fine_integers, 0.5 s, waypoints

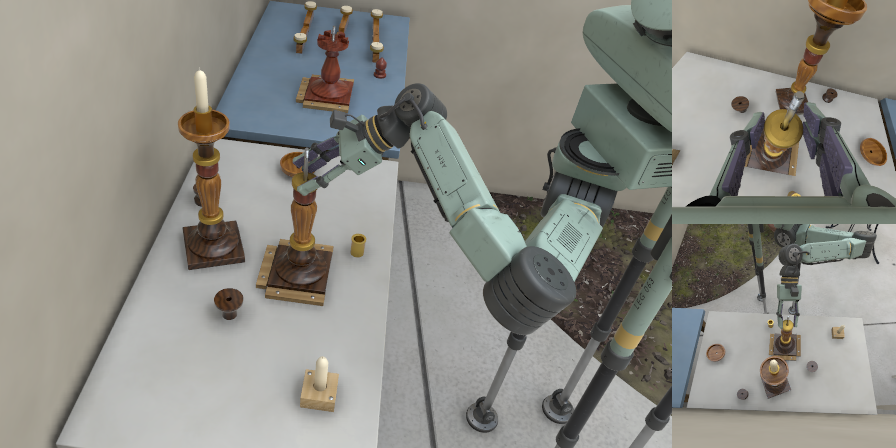R 701 -144 263, 72 -22 -66, -16 -98 15, 49. Camera 893 771 978, -20 -72 -66, -98 21 7
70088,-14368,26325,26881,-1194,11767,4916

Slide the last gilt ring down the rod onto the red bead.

70094,-14384,26224,26889,-1187,11734,7034
